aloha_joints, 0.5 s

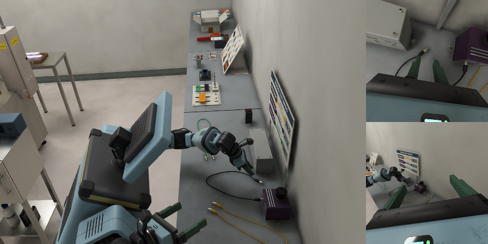R joints 55 68 53 138 -77 77 8, 330 -338 432, 86 50 -7, 50 -82 29, 110. L joints 98 26 -55 91 -133 90 41, 664 136 96, 54 -10 -84, -16 -99 2, 32. Torso joints 369. Base. Camera 301 -937 1163, 5 82 -57, 99 -12 -9
[1.714, 0.446, -0.955, 1.593, -2.330, 1.562, 0.723, 0.29, 0.962, 1.188, 0.918, 2.412, -1.350, 1.350, 0.141, 1.00, 0.369, 0.000, 0.000, 0.000]

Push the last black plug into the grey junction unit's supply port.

[1.710, 0.468, -0.947, 1.581, -2.321, 1.544, 0.695, 0.29, 0.962, 1.188, 0.918, 2.412, -1.350, 1.350, 0.141, 1.00, 0.369, 0.000, 0.000, 0.000]
